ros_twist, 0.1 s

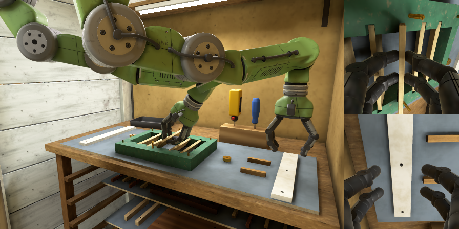R 535 -435 89, 0 1 -100, -15 99 1, 55, tips 18 -36 146, 18 35 146, -18 36 146, -18 -36 147. L 445 -69 73, -4 57 -82, -14 81 57, 3, tips 18 9 147, 18 -10 147, -18 -10 146, -18 10 146. Base. Camera -146 -565 310, 76 62 -20, 63 -77 -1

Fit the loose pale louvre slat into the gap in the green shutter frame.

right_twist: {linear: {x: 0.000, y: 0.000, z: 0.000}, angular: {x: 0.00, y: 0.00, z: 0.00}}
right_gripper: {position: 0.056}
right_thumb: {thumb_x: 0.000, thumb_y: 0.000, thumb_z: 0.000}
right_index: {index_x: 0.000, index_y: 0.000, index_z: 0.000}
right_middle: {middle_x: 0.000, middle_y: 0.000, middle_z: 0.000}
right_ring: {ring_x: 0.000, ring_y: 0.000, ring_z: 0.000}
left_twist: {linear: {x: 0.005, y: -0.004, z: -0.012}, angular: {x: -0.02, y: 0.14, z: -0.14}}
left_gripper: {position: 0.000}
left_thumb: {thumb_x: 0.000, thumb_y: 0.000, thumb_z: 0.000}
left_index: {index_x: 0.000, index_y: 0.000, index_z: 0.000}
left_middle: {middle_x: 0.000, middle_y: 0.000, middle_z: 0.000}
left_ring: {ring_x: 0.000, ring_y: 0.000, ring_z: 0.000}
cmd_vel: {linear: {x: 0.000, y: 0.000}, angular: {z: 0.00}}
